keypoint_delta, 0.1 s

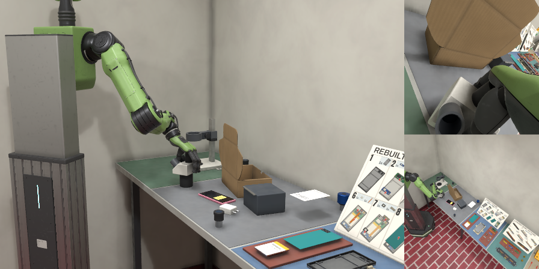R -63 481 1742, -1 100 -6, 87 -2 -49, 88, tips 15 -6 125, 21 99 126, 4 95 125, -12 95 122. Base. Camera 561, 0 19 98, 100 0 0

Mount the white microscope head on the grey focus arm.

R500500500504500498496500502t500500500i500504499m500495500r500496500 B500500500
